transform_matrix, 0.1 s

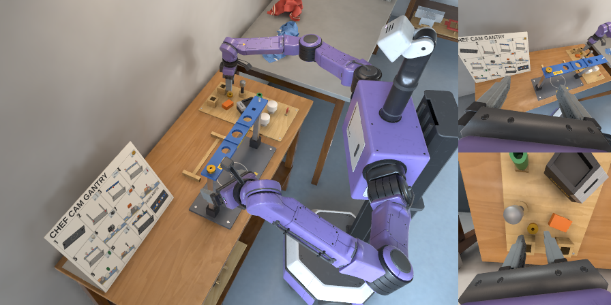R 591 -497 46, 0 0 -100, 12 99 0, 38. L 550 314 407, 51 -57 -64, -75 -67 0, 94. Camera 488 899 1269, 5 -63 -78, -100 -9 1
right matrix: -0.992 0.124 -0.004 0.591 0.124 0.992 0.003 -0.497 0.005 0.003 -1.000 0.046; gripper: 0.038
left matrix: 0.429 -0.745 0.510 0.550 -0.480 -0.667 -0.570 0.314 0.765 0.000 -0.644 0.407; gripper: 0.094

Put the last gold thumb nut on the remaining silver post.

right matrix: -0.991 0.131 -0.004 0.591 0.131 0.991 -0.001 -0.501 0.004 -0.002 -1.000 0.045
left matrix: 0.430 -0.744 0.511 0.550 -0.480 -0.668 -0.569 0.315 0.765 0.000 -0.644 0.407
